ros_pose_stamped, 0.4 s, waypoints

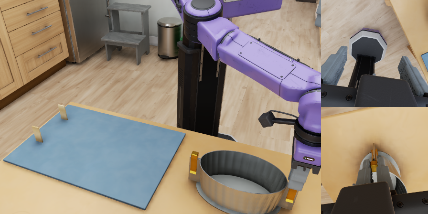R 670 -253 847, 0 0 -100, 68 -73 0, 13. L 478 -12 1110, 0 0 -100, 0 -100 0, 94. Base. Camera 959 -703 1349, -75 34 -56, 42 91 -1
right_pose: {position: {x: 0.6698, y: -0.2531, z: 0.8468}, orientation: {x: 0.930, y: 0.368, z: 0.001, w: 0.000}}
right_gripper: {position: 0.0128}
left_pose: {position: {x: 0.4780, y: -0.0118, z: 1.1101}, orientation: {x: 1.000, y: 0.000, z: 0.001, w: 0.000}}
left_gripper: {position: 0.0940}
base: {forward: 0.0000, left: 0.0000, turn_left: 0.000}

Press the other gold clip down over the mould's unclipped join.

right_pose: {position: {x: 0.6700, y: -0.2537, z: 0.8506}, orientation: {x: 0.933, y: 0.361, z: 0.000, w: -0.003}}
right_gripper: {position: 0.0000}
left_pose: {position: {x: 0.4802, y: -0.0129, z: 1.1095}, orientation: {x: 1.000, y: 0.000, z: 0.000, w: 0.000}}
